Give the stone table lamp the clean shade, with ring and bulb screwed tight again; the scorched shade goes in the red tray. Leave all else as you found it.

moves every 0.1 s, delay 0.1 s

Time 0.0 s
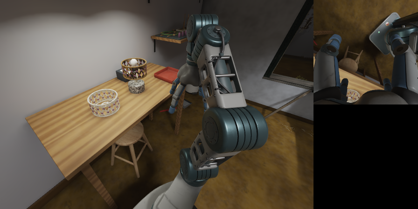C539 R533580359500600500423500437161t500407658i593500658m500593658r407500658e541553299 E461539

hold
B500500497
B500500491
B500500481
B500500471
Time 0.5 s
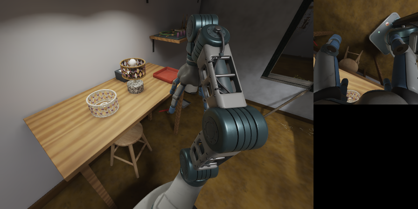C539 R533580359500600500423500437161t500407658i593500658m500593658r407500658e541553299 E461539

B500500462
R501500500 B500500454
B500500446
B500500440
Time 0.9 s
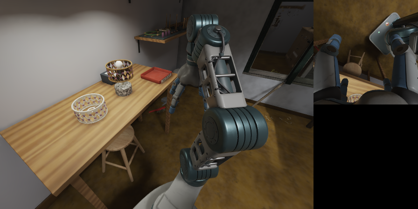C539 R534580359500600500423500437161t500407658i593500658m500593658r407500658e540553299 E461539

B500500435
B500500430
B500500425
B500500422
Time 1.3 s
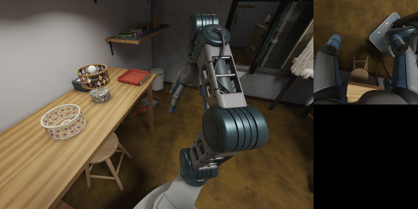C539 R534580359500600500423500437161t500407658i593500658m500593658r407500658e540553300 E461539

B500500421
B500500420
B500500420
B500500421
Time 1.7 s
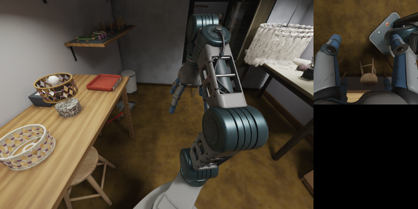C539 R534580359500600500423500437161t500407658i593500658m500593658r407500658e540553299 E461539

B500500425
B500500429
B500500433
B500500438
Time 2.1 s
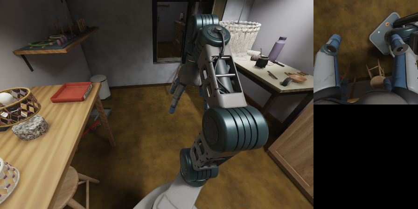C539 R534580359500600500423500437161t500407658i593500658m500593658r407500658e541553299 E461539

B500500446
B500500454
B500500461
B500500469
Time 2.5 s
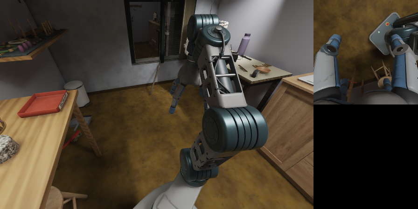C539 R534580359500600500423500437161t500407658i593500658m500593658r407500658e541553299 E461539

B500500479
R499500500 B500500489
B502500496
B509500500
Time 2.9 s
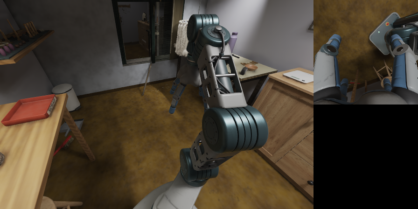C539 R533580360500600500423500437161t500407658i593500658m500593658r407500658e541553299 E461539

B520500501
B532500501
B542500500
B551500500
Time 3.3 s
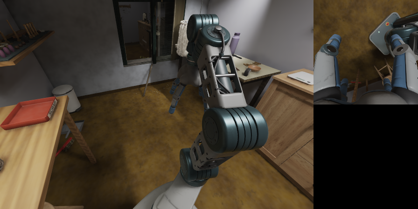C539 R533580360500600500423500437161t500407658i593500658m500593658r407500658e541553299 E461539

B557500500
B562500500
B564500500
B563500499
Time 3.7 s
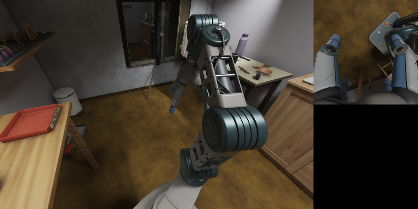C539 R533580359500600500423500437161t500407658i593500658m500593658r407500658e541553299 E461539

B560500499
B556500500
B549500500
B540500500
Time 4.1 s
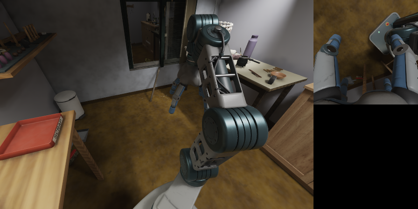C539 R533580359500600500423500437161t500407658i593500658m500593658r407500658e543553297 E461539

B529500500
B518500500
hold
B501500505
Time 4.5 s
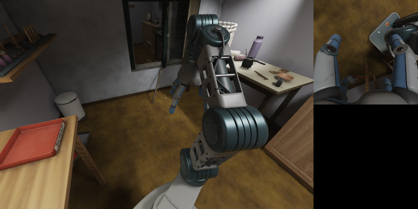C539 R533580359500600500423500437161t500407658i593500658m500593658r407500658e541553299 E461539

B499500513
B500500524
R499500500 B500500533
B500500540
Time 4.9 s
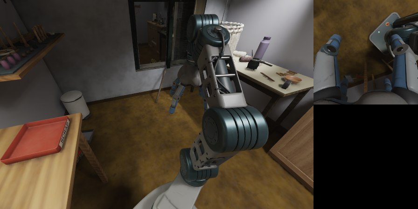C539 R533580359500600500423500437161t500407658i593500658m500593658r407500658e541553299 E461539

B500500547
B500500554
B500500561
B500500566
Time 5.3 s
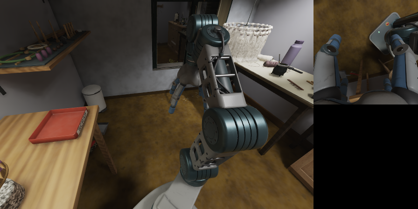C539 R533580360500600500423500437161t500407658i593500658m500593658r407500658e541553299 E461539

R499500500 B500500571
B500500575
B500500578
B500500579
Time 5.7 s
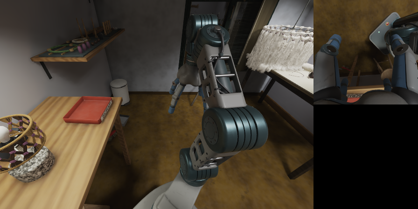C539 R533580360500600500423500437161t500407658i593500658m500593658r407500658e541553299 E461539

B500500581
B500500581
B500500580
B500500578
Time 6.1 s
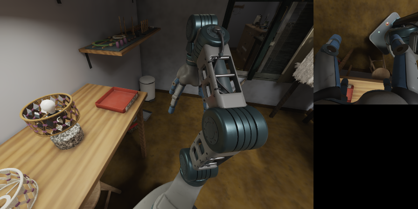C539 R533580359500600500423500437161t500407658i593500658m500593658r407500658e541553299 E461539

B500500575
B500500571
B500500565
B500500560
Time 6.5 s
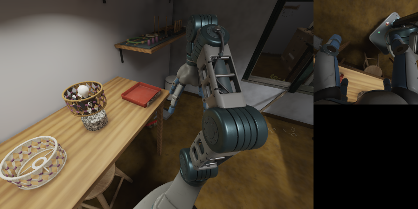C539 R533580360500600500423500437161t500407658i593500658m500593658r407500658e542553299 E461539

B500500553
B500500546
B500500538
R501500500 B500500531
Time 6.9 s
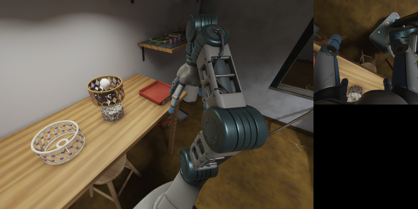C539 R533580360500600500423500437161t500407658i593500658m500593658r407500658e541553299 E461539

B500500522
B500500513
hold
hold
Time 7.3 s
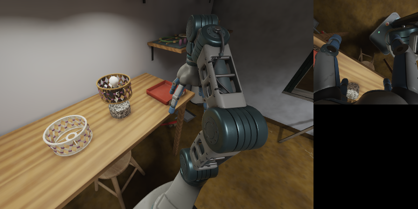C539 R533580360500600500423500437161t500407658i593500658m500593658r407500658e541553299 E461539

B500500500
E510503
E534510
E561518
E577523
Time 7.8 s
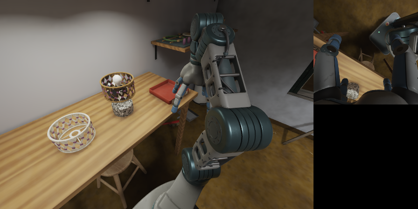C540 R543580357500600500418500443161t500407658i593500658m500593658r407500658e546553296 E465540

E571521
E546514
hold
hold
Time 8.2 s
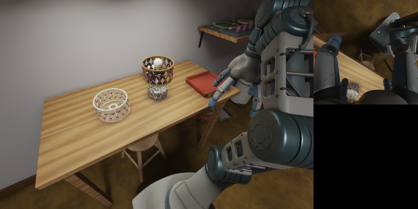C545 R577578341500600500405500468161t500407658i593500658m500593658r407500658e563551282 E482545

hold
hold
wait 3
R500497500e500497500
R500491500e500491500
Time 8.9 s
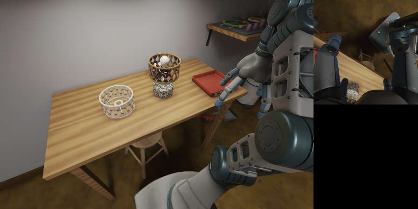C545 R577578341500600500405500469161t500407658i593500658m500593658r407500658e563551281 E482545

R500485500e500485500
R500480500e500481500
R500476500e500479502
R500474500e502478502
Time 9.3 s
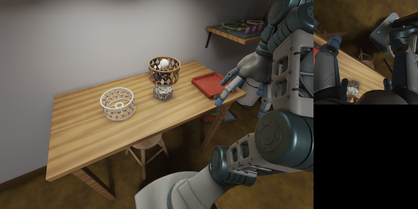C545 R577577341500600500405500469161t500407658i593500658m500593658r407500658e563550282 E482545

R500476500e504477500
R500478500e502478500
R500479500e500479500
R500478500e501479499
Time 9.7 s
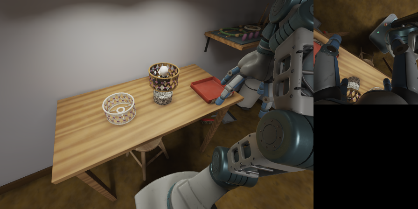C545 R577576341500600500405500469161t500407658i593500658m500593658r407500658e564550282 E482545

R500478500e501478500
R500478500e501478500
R500478500e501478500
R500478500e498478500
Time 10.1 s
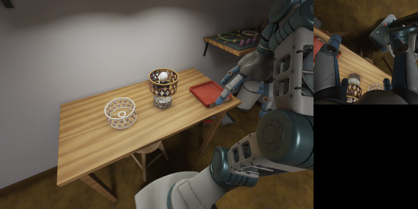C545 R577576341500600500405500469161t500407658i593500658m500593658r407500658e564550282 E482545

R500478500e501478500
R499479501e500479500
R500479500e500479500
R500479500e497479500
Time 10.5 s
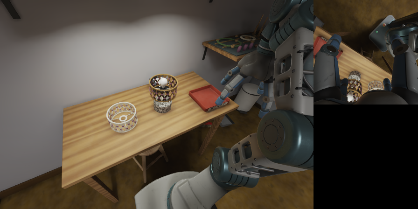C545 R577576341500600500405500469161t500407658i593500658m500593658r407500658e564550282 E482545

R500479500e498479500
R500479500e498479500
R500482500e498479499
R500487500e498482497
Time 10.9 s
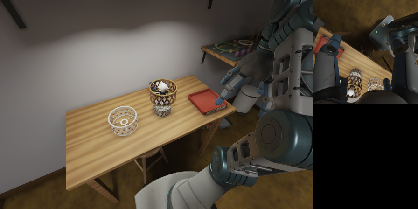C545 R577577341500600500405500469161t500407658i593500658m500593658r407500658e563550282 E482545

R500494500e499490498
R500498500
hold
hold
